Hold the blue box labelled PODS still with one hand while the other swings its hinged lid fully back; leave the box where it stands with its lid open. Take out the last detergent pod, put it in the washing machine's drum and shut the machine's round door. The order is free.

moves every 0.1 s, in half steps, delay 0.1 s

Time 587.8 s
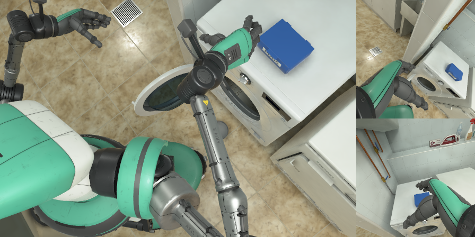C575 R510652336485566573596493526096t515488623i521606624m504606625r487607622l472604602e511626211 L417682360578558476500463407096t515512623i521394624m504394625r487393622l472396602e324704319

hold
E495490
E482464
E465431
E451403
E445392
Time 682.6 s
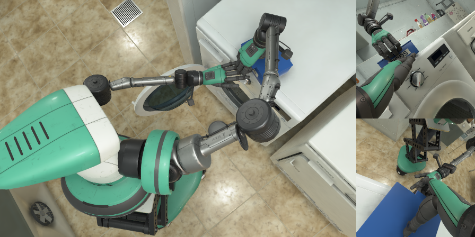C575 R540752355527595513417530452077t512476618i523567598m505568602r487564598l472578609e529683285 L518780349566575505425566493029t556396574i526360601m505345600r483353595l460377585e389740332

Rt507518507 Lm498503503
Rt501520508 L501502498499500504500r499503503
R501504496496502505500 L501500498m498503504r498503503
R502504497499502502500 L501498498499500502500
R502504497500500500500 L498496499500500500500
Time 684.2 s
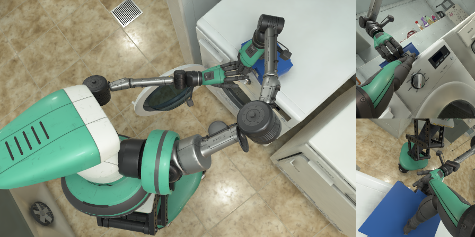C575 R541752356531594516419535453073t511480619i523567597m505568602r487564597l472579609e530683284 L518778348568573506427568494028t556396574i526360601m504346602r482356597l460377585e388741332

R500502497 L509502504499500502500
R498498499 L508504503498500503500
R497496498496500505500 L506506502498500506500
R497494498 L506508502497500508500
R495492496496500505500 L509508502496500509500
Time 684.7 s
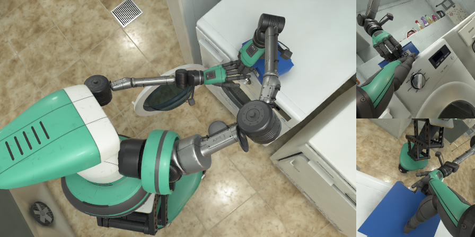C575 R541751356531594515419535453072t511481620i523567597m505568602r487564597l472579609e530683284 L520779349567574505426567493029t556396574i526359601m505345601r483354595l460377585e390740331

R494490498 L509510502496500509500m498502502r498502503
hold
Rt501507502 Lr499502502
Rt501506502 Lr500501501
R501500498499500502500t502506502
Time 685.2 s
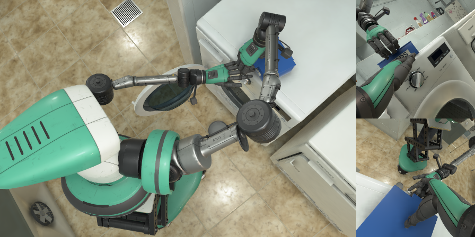C575 R541750355529595514418533453061t512491624i523566596m505568602r487563596l472579609e529683284 L521780349564577504424564492028t556396574i526359601m504347602r482355598l460377585e393736331

Rt502507502 Lm501500500
Rt503508502
Rt503509502
R498490499t503509502 L492496497
R498472499t503510502 L477490490
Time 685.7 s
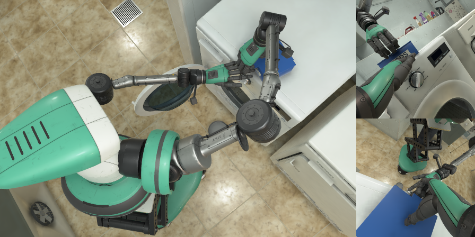C575 R541749355529595514418532452058t513494625i523566596m505568602r487563596l472579609e529683285 L521780349564577504423564492028t556396574i526359601m505347602r482355598l460377585e393736331

R502456497500504500500t502508502 L464476488501496496500
R507446490500512497500t499505501 L459458494503490490500
R515452481500524497500t497503500 L462444506505484481500
R521470473499532494500 L471438518507480475500
R526484469498536493500 L477438527509478472500e472580448
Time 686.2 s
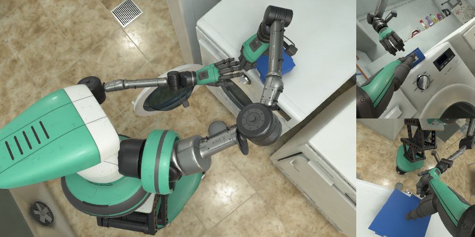C575 R543738352532594510414533462047t514505627i523566596m505568602r487563596l472579609e529680282 L512771349570571511430571488028t556396574i526359601m505347602r482355598l460377585e380746333

R527488471499538492500 L478436531510476470500e485570441
R526488469499540492500 L480438530509476472500e497562438
R526488469499538492500 L482446527508478473500e507554438
R526488469498538493500 L486454522507482478500e514542443
R527486471498538493500 L491466516505488484500
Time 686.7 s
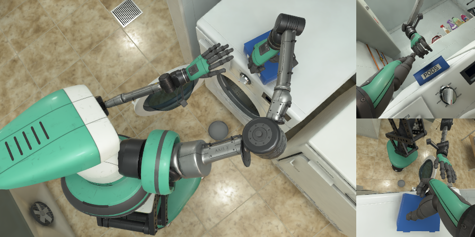C575 R550735344539592497408539492046t513506627i523566596m505568602r487563596l472579609e532681273 L507755357580551531452586482028t556396574i526359600m505347602r482355598l460377585e376763319

R526488469498538493500 L494478508503492490500
R526488469499538492500e505504471
R529488469499538492500
R527486471499538492500
R527486471498538493500 L500498500
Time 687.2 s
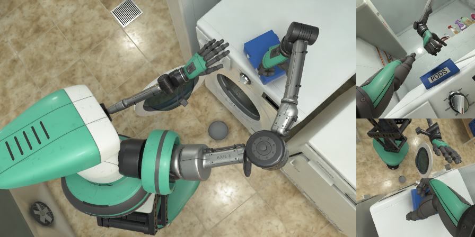C575 R557732336541590482413544523046t513505627i523566596m505568602r487563596l472579609e534683265 L506751359582545536459589482028t556396574i526359600m505347602r482355598l460377585e378767312

R526486469496538492500
R527486468497538490500 L500500500
R529488469499538492500
R529488469499538492500
R529488469498538493500
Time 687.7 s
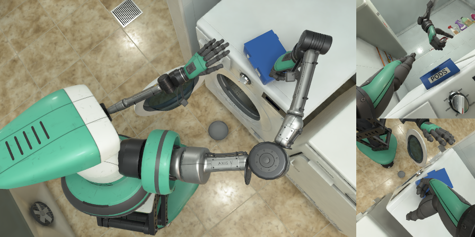C575 R565729327537587466429550550046t513505627i523566596m505568602r487563596l472579609e535686259 L506751359582545536459589482028t556396574i526359600m505347602r482355598l460377585e378767312

R527486471499538492500
R529486469499538492500
R527486471498536493500
R526488472498534493500
R520490477498528493500e496486489
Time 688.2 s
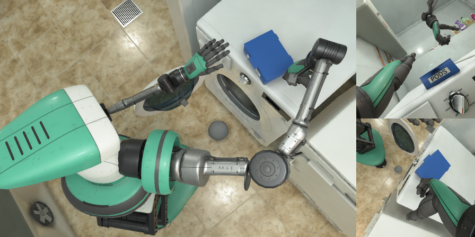C575 R572726319528584454453554570046t513505627i523566596m505568602r487563596l472579609e535687254 L506751359582545536459589482028t556396574i526359600m505347602r482355598l460377585e378767312

R515492484499520494500
R509494489500512497500
hold
hold
Li500500499
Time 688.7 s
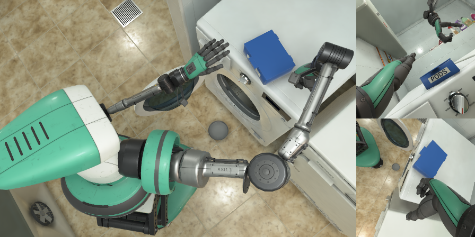C575 R574724316524583450464556575046t513505627i523566596m505568602r487563596l472579609e534685252 L506751359582545536458589482028t556396574i526359600m505347602r482355598l460377585e378767312

hold
Rt505502501i500502503m500500501 Li500500499
Rt530518500i501516515m500509510r500503504l500501500 Li500496495
Rt553544487i502543518m500533520r499521517l497509499
Rt552566467i503566502m500568510r497550518l493523493
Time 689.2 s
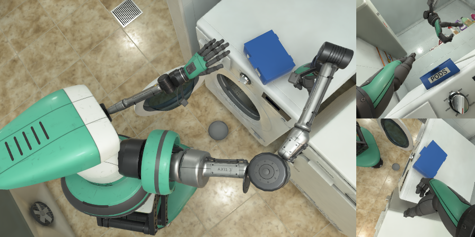C575 R574724316525583450464556575045t531514628i523575607m505573609r487565599l472580609e534685252 L506751359582545536459589482027t556396574i526361602m505347602r482355598l460377585e378767312

Rt522575453i503559486m500567495r496572498l490533485
Rt491559459m500550480l491532480
Rt482532478i501511490m500519487r499526488l495518487 Li501497496
Rt488512493i500503496m500508493r499508493l498508493
Rt494504498m500503496r499505496l499504495
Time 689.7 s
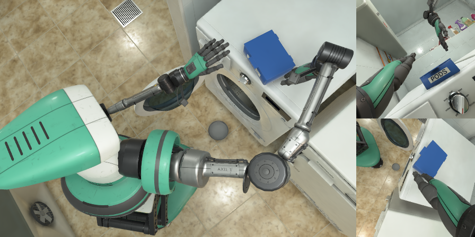C575 R574724316525583450464556575031t560601576i527642598m505650605r483639603l461619590e534685252 L506751359582545536459589482028t556396574i526360601m505347602r482355598l460377585e378767312

Rr499505495 Li498506506m499512511r502511510
Rt497502499 Lm499514513
Rt499501499l500501499 Lm499514512
Rr500501499 Li500501501m500515510
Lm500516509
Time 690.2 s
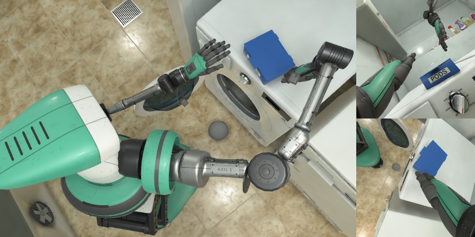C575 R574724316525583450464556575029t556604575i527643597m505653602r482644598l460623585e534685252 L506751359582545536458589482017t556396574i524367608m504362615r484366607l460377585e378767312

Lm500516508
Li500501500m500515506
Li500501500m500512504
Lm500509502
Lm500507501
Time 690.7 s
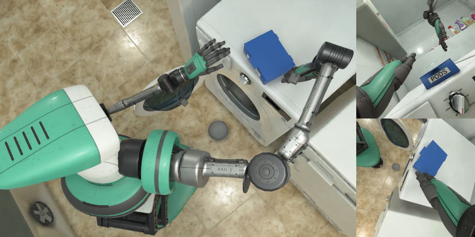C575 R574724316525583450464556575029t556604574i527643597m505653601r482645597l460623585e534685252 L506751359582545536458589482005t556396574i525368608m504385626r484366608l460377585e378767312

Lm500506500
Lm500505500
Lm500505499
R500504500e503514502 L500506500m500505499
R500520503498500499500e510548507 L500520500m500505499e501526498
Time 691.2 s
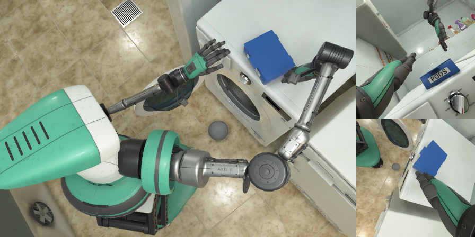C575 R574724316525583450464556575029t556604574i527643597m505653601r482645597l460623585e534685252 L506751359582545536459589482000t556396574i525368608m504395626r484366608l460377585e378767312

R500540503497500500500e513580513 L500540503499500502500m500504499e504548498
R501552506e511590511 L500554503497500500500e504562498
R500558503e507580508 L500560503e504566495
R499548502e502560504 L500548500e503564500
R498540496e500548503 L498540499e502562504
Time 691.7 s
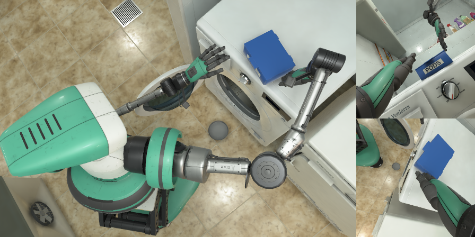C575 R575737317524582449464557574029t556604574i527643597m505653601r482645597l460623585e537703254 L506764359581546535458589480000t556396574i525367608m504400625r484366608l460377585e379779311

R498538496e499546502 L498536499e504562505
R500534497e497546500 L498534499e503562505
R500522497e498544503 L500518497503500500500e507558508
R498504496503500500500e499526502 L500502497e506534505
hold
